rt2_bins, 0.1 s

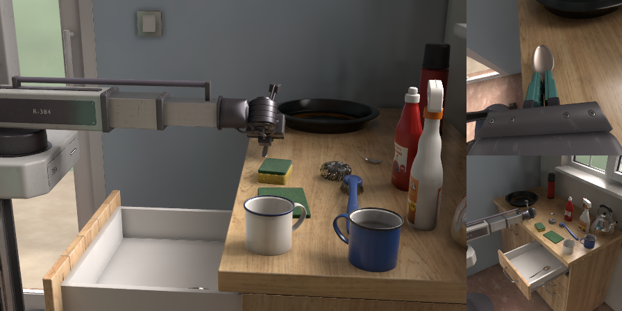R 690 98 954, 9 86 -50, 99 -11 0, 7. Base. Camera 662 -1426 1382, -4 95 -31, 100 4 0

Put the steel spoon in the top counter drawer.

0 128 128 128 128 128 128 255 128 128 128
